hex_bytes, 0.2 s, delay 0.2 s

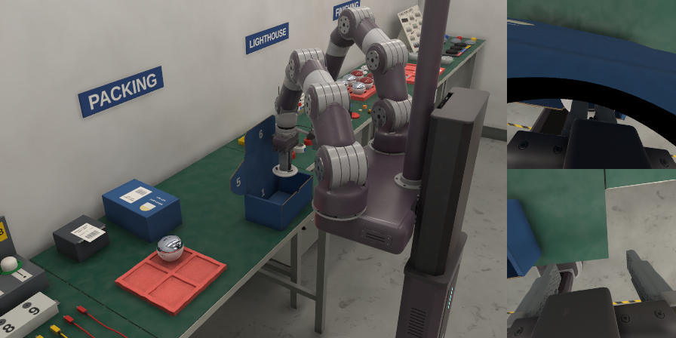R 230 747 1605, 0 100 1, 52 -1 85, 94. L 84 759 1433, -2 100 -1, 52 1 85, 14. Base. Camera 911, -2 47 88, 100 3 0

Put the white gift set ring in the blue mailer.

7FF7FC7FE8008008000068007FB7FF800800800D1A800800800
